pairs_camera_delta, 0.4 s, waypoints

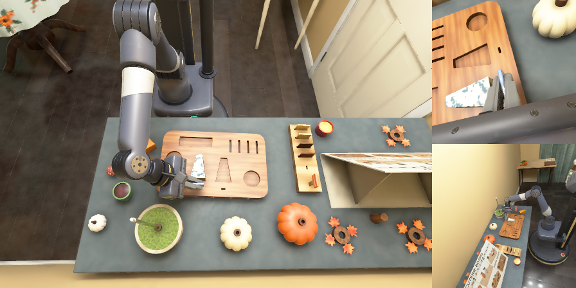R -55 124 670, 64 34 69, -3 91 -42, 5. Base. Camera 734, 2 -41 -91

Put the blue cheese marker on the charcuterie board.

position x=+0 y=+1 z=+1 rotation rx=+0.3 ry=-0.4 rz=+0.2 grip=+13 | base forward=+0 left=+0 turn_left=+0.0
